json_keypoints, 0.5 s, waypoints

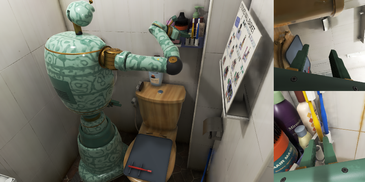R 492 -473 781, 72 -61 -33, -65 -76 -2, 17. L 262 -27 211, 18 -98 0, -45 -8 89, 45. Base. Camera -608 -885 1228, 64 49 -60, 56 -83 -7
{"right": {"points": [405.2, -400.1, 820.7, 503.8, -459.0, 781.3, 480.0, -486.8, 780.4]}, "left": {"points": [240.1, 90.9, 211.6, 247.2, -29.8, 240.3, 276.0, -24.5, 182.6]}, "base": [0.0, 0.0, 0.000]}

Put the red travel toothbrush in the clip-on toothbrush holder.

{"right": {"points": [368.4, -419.7, 807.0, 440.4, -457.1, 714.9, 403.0, -492.5, 714.5]}, "left": {"points": [239.9, 90.9, 211.6, 247.1, -29.8, 240.4, 275.9, -24.5, 182.6]}}
